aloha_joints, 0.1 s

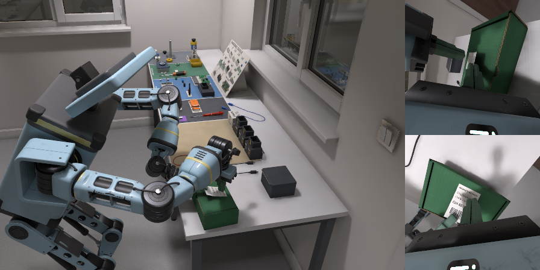R joints 111 18 -75 75 78 -90 1, 614 -70 865, 8 12 -99, 81 -59 0, 0. L joints 128 0 -121 108 23 -84 42, 545 -60 854, 90 -13 -42, -43 -11 -89, 0. Torso joints 347. Base. Camera 498 -1103 1746, 3 85 -53, 100 -3 1
[2.232, -0.002, -2.106, 1.883, 0.395, -1.474, 0.729, 0.00, 1.944, 0.311, -1.312, 1.304, 1.355, -1.578, 0.010, 0.00, 0.347, 0.000, 0.000, 0.000]

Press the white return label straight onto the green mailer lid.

[2.221, -0.006, -2.108, 1.878, 0.394, -1.473, 0.729, 0.00, 1.922, 0.273, -1.322, 1.287, 1.332, -1.557, 0.029, 0.05, 0.348, 0.000, 0.000, 0.000]
